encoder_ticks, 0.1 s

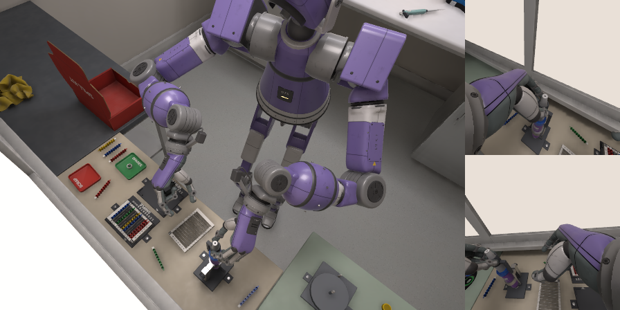R joints 64 46 -49 125 28 -75 102, 528 -102 1037, 29 56 -78, 88 -47 0, 32, tips 15 14 124, 15 79 126, 6 44 75, -10 40 66. L joints 64 26 -48 111 14 -81 101, 576 26 1026, 35 -55 -76, -84 -54 0, 18, tips 12 -32 123, 19 -65 125, 2 -65 125, -12 -60 122. Torso joints 477. Base. Camera 751 129 1737, -51 -22 -83, -45 89 4
2781,2577,1493,3465,2368,1194,3214,32,15,14,124,15,79,126,6,44,75,-10,40,66,2778,2341,1499,3313,2211,1130,3199,18,12,-32,123,19,-65,125,2,-65,125,-12,-60,122,477,0,0,2048

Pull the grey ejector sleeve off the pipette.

2781,2577,1492,3463,2368,1196,3213,32,15,14,125,15,79,126,6,43,75,-10,40,66,2797,2340,1514,3324,2229,1104,3191,2,22,-76,98,20,-36,112,4,-49,118,-12,-60,122,477,0,0,2048
